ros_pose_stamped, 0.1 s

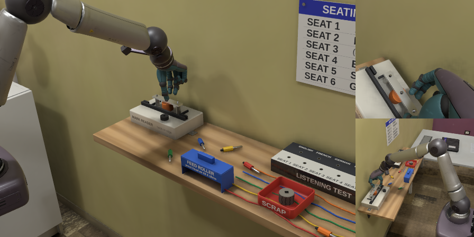R 651 -3 114, 0 1 -100, 86 52 0, 33, tips 15 23 124, 24 71 125, 6 71 125, -10 41 65, -21 39 59. Base. Camera -115 -1101 701, 52 72 -45, 79 -61 -8
pose: {position: {x: 0.6515, y: -0.0026, z: 0.1136}, orientation: {x: -0.492, y: -0.871, z: -0.003, w: 0.004}}
gripper: {position: 0.0332}
thumb: {thumb_x: 0.0153, thumb_y: 0.0226, thumb_z: 0.1242}
index: {index_x: 0.0238, index_y: 0.0709, index_z: 0.1254}
middle: {middle_x: 0.0063, middle_y: 0.0707, middle_z: 0.1251}
ring: {ring_x: -0.0100, ring_y: 0.0412, ring_z: 0.0647}
little: {little_x: -0.0213, little_y: 0.0392, little_z: 0.0587}
base: {forward: 0.0000, left: 0.0000, turn_left: 0.000}

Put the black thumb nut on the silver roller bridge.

pose: {position: {x: 0.6372, y: -0.0110, z: 0.1133}, orientation: {x: -0.396, y: -0.918, z: -0.002, w: 0.004}}
thumb: {thumb_x: 0.0153, thumb_y: 0.0225, thumb_z: 0.1241}
index: {index_x: 0.0237, index_y: 0.0709, index_z: 0.1255}
middle: {middle_x: 0.0062, middle_y: 0.0715, middle_z: 0.1251}
ring: {ring_x: -0.0100, ring_y: 0.0402, ring_z: 0.0656}
little: {little_x: -0.0210, little_y: 0.0393, little_z: 0.0587}
base: {forward: 0.0001, left: 0.0001, turn_left: 0.000}
